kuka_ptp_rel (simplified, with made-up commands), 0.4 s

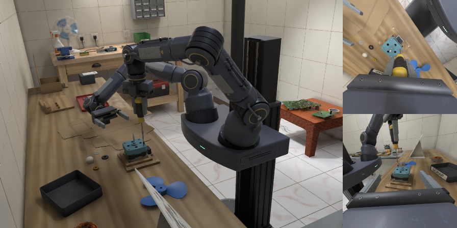R joints 46 62 33 73 22 94 55, 468 -207 131, -26 96 -7, 97 26 0, 110. L joints -8 42 48 90 -43 82 -70, 404 -29 228, 0 0 -100, -67 74 0, 29. Torso joints 499. Base. Camera 727 977 640, -38 -84 -38, -90 43 -5

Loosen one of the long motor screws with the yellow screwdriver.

R: PTP_REL {A1 -0.01, A2 0.11, A3 -0.03, A4 -0.07, A5 -0.04, A6 -0.01, A7 -0.04}
L: PTP_REL {A1 -6.39, A2 -3.51, A3 -11.32, A4 -0.42, A5 6.42, A6 -3.73, A7 46.35}
L: GRIP(0.3)
